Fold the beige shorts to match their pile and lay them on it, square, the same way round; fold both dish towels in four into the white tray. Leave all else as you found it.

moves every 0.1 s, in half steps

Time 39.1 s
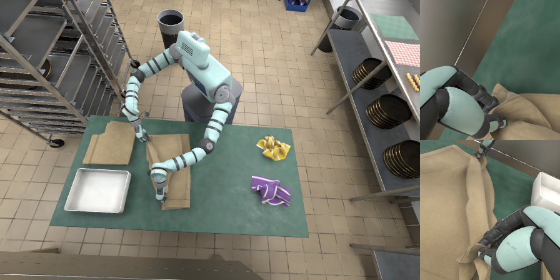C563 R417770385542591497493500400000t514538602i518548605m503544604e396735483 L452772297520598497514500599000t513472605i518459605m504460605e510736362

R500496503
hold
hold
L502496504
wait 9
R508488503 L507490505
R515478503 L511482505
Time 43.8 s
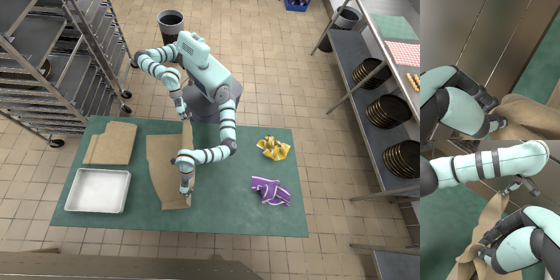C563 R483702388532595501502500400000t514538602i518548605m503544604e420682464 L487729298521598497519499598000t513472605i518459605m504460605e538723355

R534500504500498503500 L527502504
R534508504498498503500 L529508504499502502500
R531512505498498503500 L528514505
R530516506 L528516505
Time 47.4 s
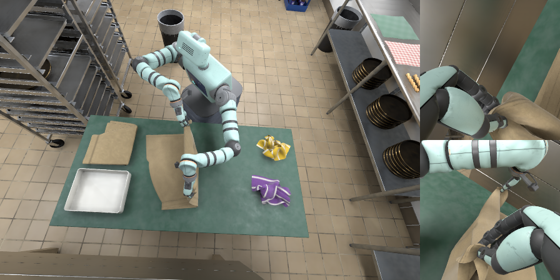C563 R480721387535594500501500400000t514538602i518548605m503544604e414693464 L489744298524597495518500598000t513472605i518459605m504460605e545729356

R459534503500502493500 L479518502
R459534503499502494500 L479518502500500497500
R457534501499502494500 L480518503498498496500
R456536503500502493500 L479518502
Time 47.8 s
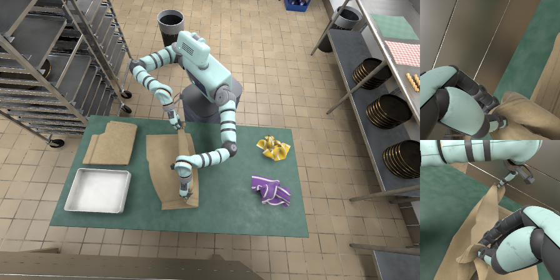C563 R471729387540592500500500400000t514538602i518548605m503544604e407702467 L485750298526596495517500598000t513472605i518459605m504460605e540732356

R456538503500502493500 L478518504500498497500
R454538502501502491500 L478518504498498496500
R452540502500502490500 L479518502498498496500
R453540504498502489500 L479518502499500494500
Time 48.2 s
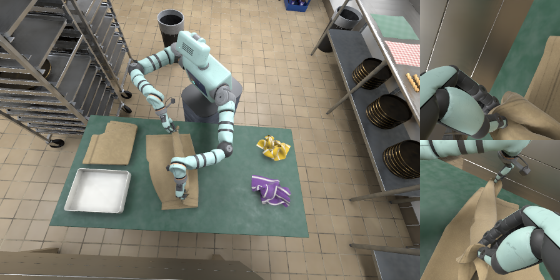C563 R462738387546589499499500400000t514538602i518548605m503544604e401712472 L480754298529596495516500599000t513472605i518459605m504460605e535734357

R454538502498502489500 L479516502499500494500
R454538502500502490500 L478518504499498494500
R454538502500502490500 L479518502497498493500
R456538503498502489500 L480516503497498493500
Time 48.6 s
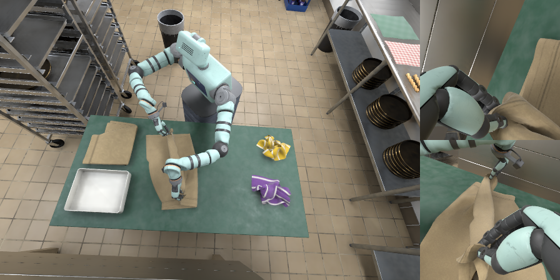C563 R450748387554584498497499400000t514538602i518548605m503544604e397723477 L475759297534594495515500599000t513472605i518459605m504460605e529736357

R459538503499502487500 L480514503
R459536503500502490500 L480514503498500496500
R460534501500502490500 L483514503499498494500
R462534502500502490500 L483512503499498494500
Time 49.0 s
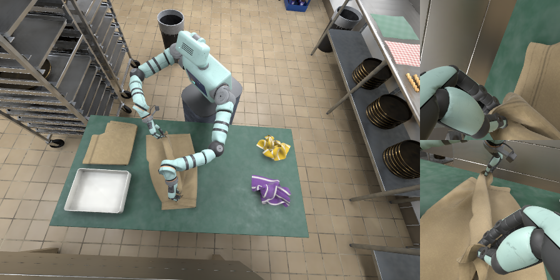C563 R442756386561579497496500400000t514538602i518548605m503544604e396732481 L471764297538592495514500599000t513472605i518459605m504460605e523737358

R463532503499502492500 L483512503498500496500
R464530502499502492500 L485510504498500496500
R469526502500502493500 L486510502500498497500
R470524504500502493500 L489510502500498497500
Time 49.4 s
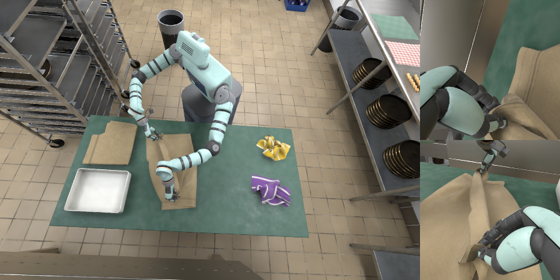C563 R434763386566575496494500400000t514538602i519548605m503544604e396739484 L467767297540591495513500599000t513472605i518459605m504460605e518737360

R473524503500502493500 L488508504498500496500
R474522501499502494500 L489506505498500496500
R476518503499500494500 L492504504500498497500
R480516503499500494500 L493504503
